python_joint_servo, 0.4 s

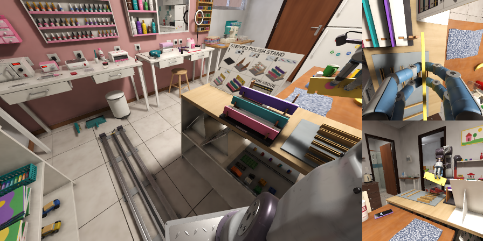R joints 52 4 100 0 57 6, 640 -416 235, 19 -25 -95, 49 -81 32, 0, tips 18 -6 145, 18 9 146, -18 9 146, -18 -6 146. Torso joints 227. Base. Camera 333 178 407, 75 -11 -66, -14 -99 0
arm.servo_j([0.914, 0.073, 1.748, 0.000, 0.997, 0.106])
arm.gripper.move(0.000)
arm.move_thumb(0.018, -0.006, 0.145)
arm.move_index(0.018, 0.009, 0.146)
arm.move_middle(-0.018, 0.009, 0.146)
arm.move_ring(-0.018, -0.006, 0.146)
torso.move(0.227)
base.move(0.000, 0.000, 0.000)

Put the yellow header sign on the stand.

arm.servo_j([0.761, 0.123, 1.613, 0.054, 1.106, 0.236])
arm.move_thumb(0.018, 0.022, 0.126)
arm.move_index(0.018, -0.034, 0.113)
arm.move_middle(-0.018, -0.033, 0.113)
arm.move_ring(-0.018, 0.037, 0.111)
